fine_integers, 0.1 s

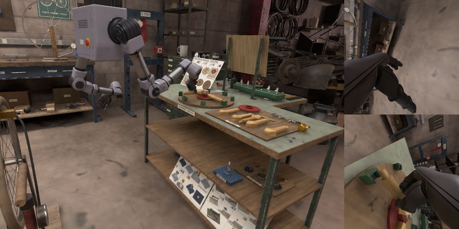R 604 -158 880, 54 -6 -84, 18 98 4, 20, tips 15 27 124, 22 61 126, 5 62 125, -12 43 56, -28 40 51. L 188 446 667, -52 1 -85, -22 -97 12, 96, tips 15 12 123, 26 -105 124, 5 -106 125, -16 -106 122, -40 -102 103. Base. Camera -527 -1186 1232, 63 70 -33, 75 -66 4
60427,-15770,87996,2493,25599,-142,1954,1492,2718,12446,2171,6139,12580,500,6207,12512,-1178,4295,5612,-2770,3998,5108,18830,44552,66747,29425,-3819,-8353,9600,1503,1199,12309,2592,-10544,12443,500,-10620,12530,-1612,-10635,12168,-3973,-10203,10318,0,0,0

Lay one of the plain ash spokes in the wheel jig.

60494,-15845,87196,2488,25593,-145,510,1996,6124,11040,1970,4132,11779,500,4617,11766,-1169,4303,5614,-2731,3927,5180,18838,44546,66747,29424,-3819,-8353,9600,1500,1195,12310,2592,-10540,12445,500,-10616,12531,-1612,-10634,12168,-3972,-10201,10319,-1,-3,0
